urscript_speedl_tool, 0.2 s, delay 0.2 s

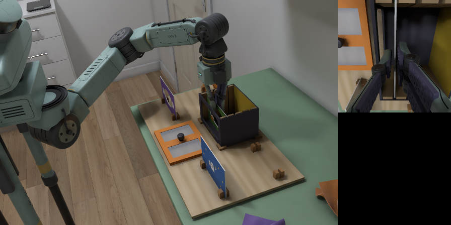R 70 610 907, 0 100 0, 95 0 31, 8. Camera 724, -7 56 82, 99 12 0

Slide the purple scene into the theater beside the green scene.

speedl(in_tool([0.001, 0.000, -0.037, 0.00, 0.00, 0.00]), a=5)
rq_move(232)
